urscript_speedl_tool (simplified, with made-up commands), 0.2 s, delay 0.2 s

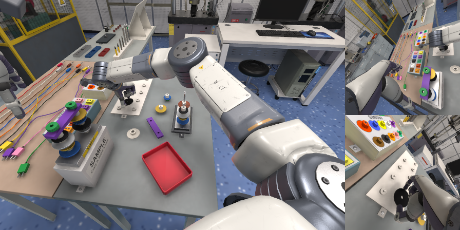R -214 488 583, 17 98 -7, 7 6 100, 31, tips 16 16 109, 17 78 109, 6 45 63, -10 42 56, -22 42 51. L -327 209 267, 0 100 0, 58 0 -81, 96, tips 15 12 123, 21 -106 124, 4 -106 125, -13 -107 122, -28 -104 102. Base. Head -36 45. Camera 537, 0 70 71, 100 0 0

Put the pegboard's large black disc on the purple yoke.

right: speedl(in_tool([-0.207, -0.095, 0.019, 0.02, 0.22, 1.18]), a=5)
right: rq_move(214)
right: set_thumb([0.000, 0.000, 0.000])
right: set_index([0.000, 0.000, 0.000])
right: set_middle([0.000, 0.000, 0.000])
right: set_ring([0.000, 0.000, 0.000])
right: set_little([0.000, 0.000, 0.000])
left: speedl(in_tool([0.000, 0.000, 0.000, 0.00, 0.00, 0.00]), a=5)
left: rq_move(0)
left: set_thumb([0.000, 0.000, 0.000])
left: set_index([0.000, 0.000, 0.000])
left: set_middle([0.000, 0.000, 0.000])
left: set_ring([0.000, 0.000, 0.000])
left: set_little([0.000, 0.000, 0.000])
set_base([0.000, 0.000, 0.00])
set_head([0.00, 0.00])
